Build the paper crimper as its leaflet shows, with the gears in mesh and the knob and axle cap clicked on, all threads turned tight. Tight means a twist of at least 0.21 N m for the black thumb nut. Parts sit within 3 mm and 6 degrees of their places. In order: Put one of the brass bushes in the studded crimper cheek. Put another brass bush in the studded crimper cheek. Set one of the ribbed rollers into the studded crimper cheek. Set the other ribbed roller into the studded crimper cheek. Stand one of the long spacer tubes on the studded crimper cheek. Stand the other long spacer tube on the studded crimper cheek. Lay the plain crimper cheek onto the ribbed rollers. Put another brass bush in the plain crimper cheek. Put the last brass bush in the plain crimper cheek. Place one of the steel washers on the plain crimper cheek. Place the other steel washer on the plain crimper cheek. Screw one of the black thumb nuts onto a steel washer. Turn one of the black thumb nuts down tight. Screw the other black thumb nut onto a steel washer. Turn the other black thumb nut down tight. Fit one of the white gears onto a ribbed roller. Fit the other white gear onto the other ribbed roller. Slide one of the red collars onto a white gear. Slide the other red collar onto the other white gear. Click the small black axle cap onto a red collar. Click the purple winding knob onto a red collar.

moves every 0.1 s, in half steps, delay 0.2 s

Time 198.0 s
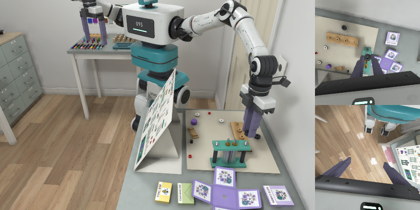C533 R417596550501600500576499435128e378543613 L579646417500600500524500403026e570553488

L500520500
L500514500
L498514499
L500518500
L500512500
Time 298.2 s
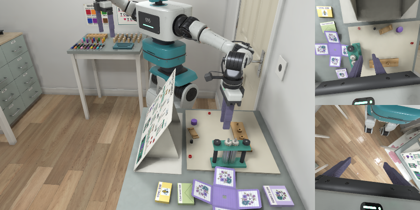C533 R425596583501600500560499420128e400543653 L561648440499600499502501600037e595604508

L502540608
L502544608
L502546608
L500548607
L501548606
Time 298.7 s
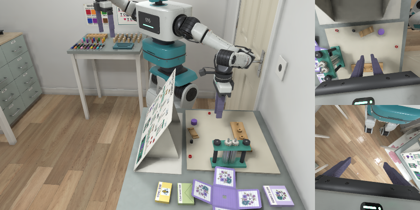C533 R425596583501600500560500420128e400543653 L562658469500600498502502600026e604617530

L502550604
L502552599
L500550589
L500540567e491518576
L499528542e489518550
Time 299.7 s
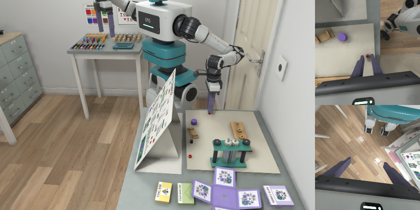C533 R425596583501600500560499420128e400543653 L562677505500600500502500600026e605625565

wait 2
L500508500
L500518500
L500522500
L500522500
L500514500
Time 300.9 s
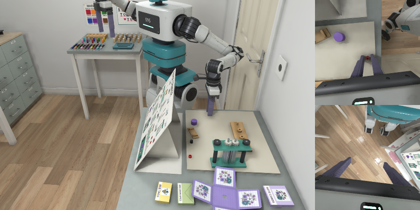C533 R425596583501600500560499420128e400543653 L562682505499600500502500600026e604626567

hold
hold
hold
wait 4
L501480494
L501460485
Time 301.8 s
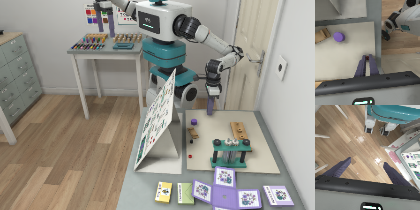C533 R425596583501600500560499420128e400543653 L562682505499600500502500600012e604626567

L502448461
L503444435
L504446415
L505450409
L507452405e498466405
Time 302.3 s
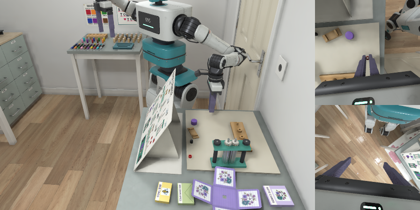C533 R425596583501600500560499420128e400543653 L563670494499600500502500600012e606623550

L505456404e500452411
L503460403e492452413
L506460402
L507460401
L507464401
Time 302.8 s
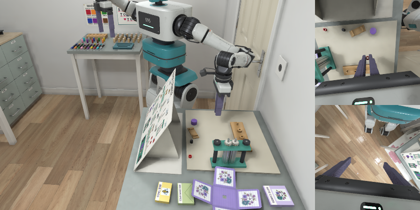C533 R425596583501600500560499420128e400543653 L565658468499600501502499600012e604612525

L507466401
L505466400
L505466400
L507468401
L507470405
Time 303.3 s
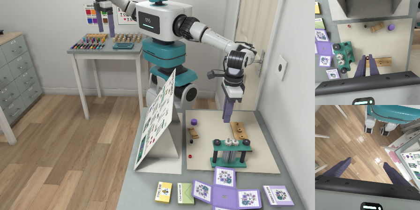C533 R425596583500600500560499420128e400543653 L566648441499600501502499600012e594598505

L507474414
L506482434
L506490456
L504496478
L501498489
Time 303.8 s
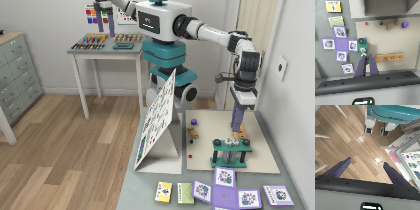C533 R424596583500600500560499420128e400543653 L568640419499600501502499600012e580581492

hold
hold
hold
hold
hold
hold
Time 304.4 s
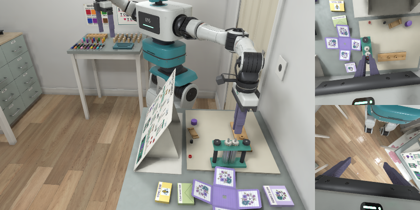C533 R425596583501600500560499420128e400543653 L568640417499600500502500600012e579580491

hold
L503516499
L504530500
L502534501
L500530500
L500522500
L500514500
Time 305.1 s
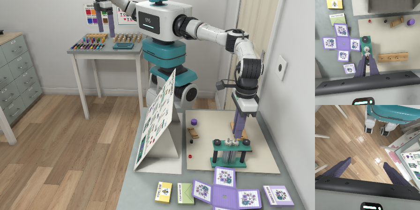C533 R425596583501600500560499420128e400543653 L568647417500600500502500600012e580582492

L500514500
L500516500
L500520500
L500522500
L500514500
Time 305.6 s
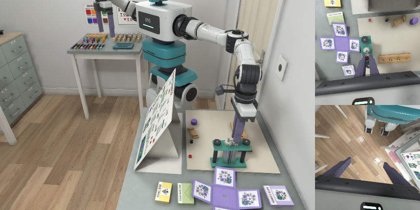C533 R425596583501600500560499420128e400543653 L568652417500600500502500600012e580582492

hold
hold
L500502500500500500511
hold
hold
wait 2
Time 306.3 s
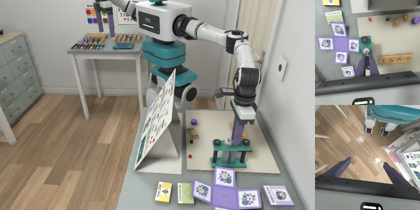C533 R425596583501600500560499420128e400543653 L568653417500600500502500600023e580582492

hold
L498488499
L498466499500496500500
L490452502500482500500
L482454505500460500500
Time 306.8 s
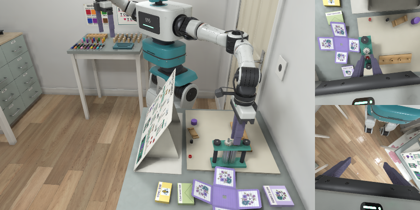C533 R425596583501600500560499420128e400543653 L568650417499600500501500600023e580582492

L472466506501440498500
L465478507501426498500
L463488511500418500500
L462496510500416500500
L463504511502416501503
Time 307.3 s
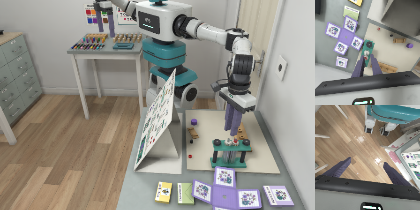C533 R424596583501600500560499420128e400543653 L560642419500600500447500585023e580581492

L462508510502416501500
L462512510500416500500
L462514510500416500500
L462518510499416502500
L462522510499416502500
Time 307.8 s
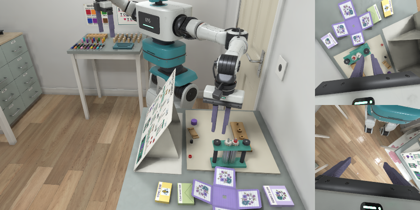C533 R425596583501600500560500420128e400543653 L550644422500600501402500522026e578580491

L463526511500416500500
L462528510500416500500
L462532510500416500500
L462538510500416500500
L462546508500416500500
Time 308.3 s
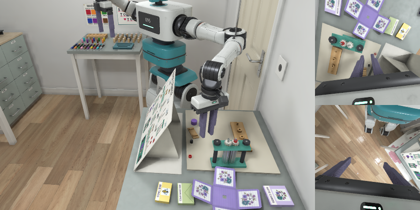C533 R425596583501600500560500420128e400543653 L538652425500600500420500439026e576579490

L462554508499416502500e476482490
L464566509499420502500e468476488
L467576508499430502500e453480481
L477574506502448501500e451490482
L487558503500472500500e463496488
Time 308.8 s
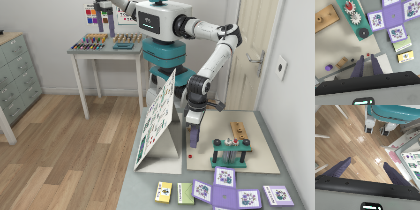C533 R425596583500600500560500420128e400543653 L530668427500600500475500403026e567574486

L497536501499488502500e481502493
L500516500e493502496
L500506500e498500499
Le498498499
hold
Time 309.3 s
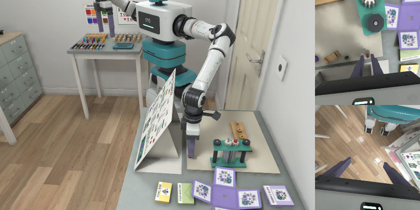C533 R425596583501600500560499420128e400543653 L528677427499600500489500401026e561573484

hold
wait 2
L500510500
L501518498
L501522498
L500522500
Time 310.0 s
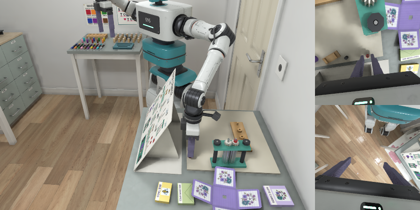C533 R425596583501600500560499420128e400543653 L528678428500600500488500401026e560574484

L500514500e486496497
hold
L498500499
hold
L500500500500500500482
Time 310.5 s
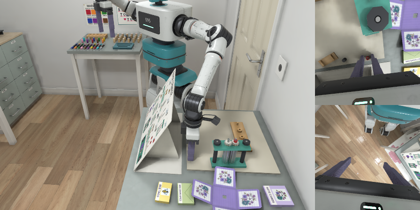C533 R425596583501600500560499420128e400543653 L528682427500600500488500401026e558574483

hold
hold
hold
hold
hold
hold
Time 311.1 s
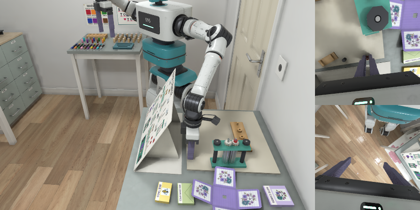C533 R425596583501600500560499420128e400543653 L528682427499600500488500401013e558574483

hold
L500482500
L500458500
L505432498
L513416497
L525410495
L538412490501500498500
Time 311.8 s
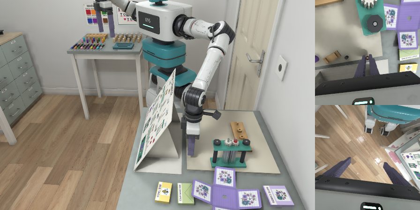C533 R425596583501600500560499420128e400543653 L529669427499600500488500401013e564569486

L552418486
L565426481
L575440479e530506512
L580450477
L580460477
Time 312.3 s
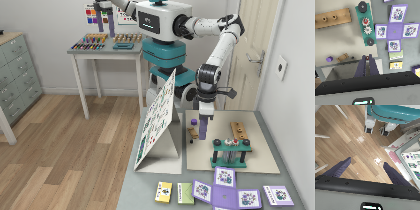C533 R425596583501600500560499420128e400543653 L544647422499600500488500401013e574567491

L573470478
L555482485
L535490488
L519496494
L508498497
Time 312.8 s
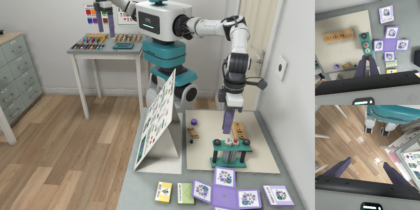C533 R425596583501600500560499420128e400543653 L560640418499600500488500401013e576567491

L503500499500498500500
hold
hold
hold
hold
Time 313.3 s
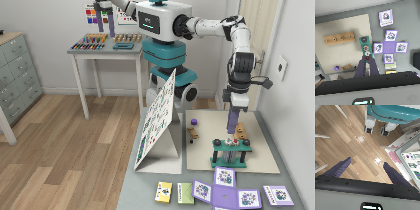C533 R425596583501600500560499420128e400543653 L562640417500600500489500401013e575567491

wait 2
L500516500
L501530498
L503534499
L501528498
L500522500
L500514500
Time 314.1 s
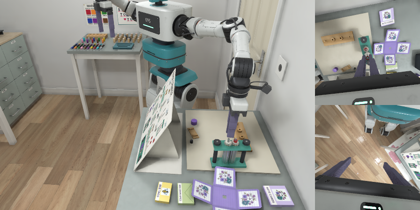C533 R425596583501600500560499420128e400543653 L562646417500600500489500401013e575570491

L500514500
L500518500
L500522500
L501522498
hold
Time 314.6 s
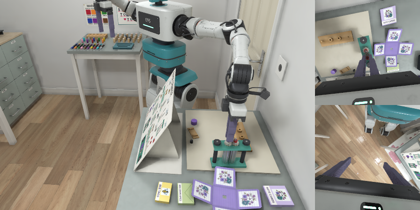C533 R425596583501600500560499420128e400543653 L562651417500600500489500401013e575571490

L500504500
hold
hold
hold
hold
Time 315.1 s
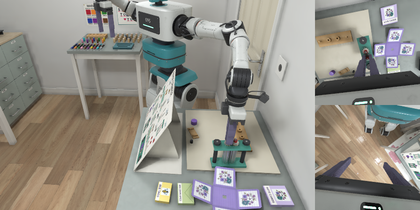C533 R425596583501600500560499420128e400543653 L562653417500600500489500401013e575572490

L500502500500500500511
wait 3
L500500500
hold
L499488502
L498468504
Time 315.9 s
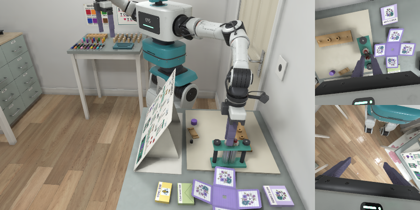C533 R425596583501600500560499420128e400543653 L562653417500600500489500401024e575572490

L488460512
L473466527e521476517
L460484545500502500503e525468521
L446508560e526470524
L439532570
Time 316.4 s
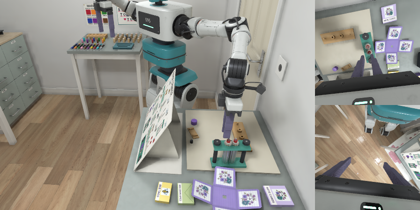C533 R425596583501600500560499420128e400543653 L556646423500600500488499401024e580567494

L438548572
L439560568
L441568565
L447572558
L455574549
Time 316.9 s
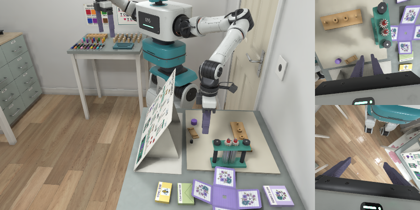C533 R425596583501600500560500420128e400543653 L540659441500600499488499401027e582563497

L467566535
L479552521
L491534509
L496516503
L500506500
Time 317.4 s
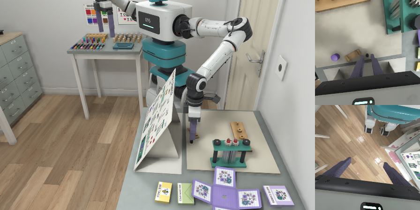C533 R425596583501600500560499420128e400543653 L532675450500600500488500401027e582571494

hold
hold
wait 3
L500510500
L503520499
L503526499
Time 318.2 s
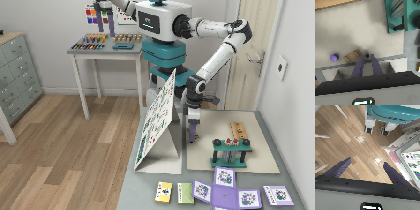C533 R425596583501600500560499420128e400543653 L532676450499600500488500401027e582573494

L500524500
L500516500
L500506500
L500502500
L500500500500500500480
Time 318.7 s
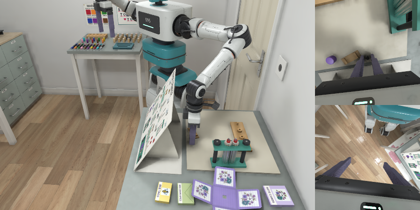C533 R425596583501600500560499420128e400543653 L532681450499600500488500401027e582577493

hold
hold
hold
hold
hold
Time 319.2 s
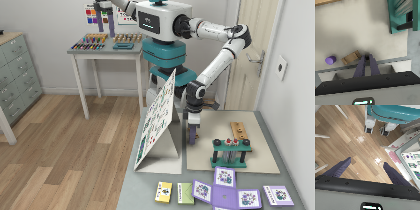C533 R425596583501600500560499420128e400543653 L532681450499600500488500401013e582577493

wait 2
L501482498
L506458492
L519438480
L532428467501500498500
L541424453
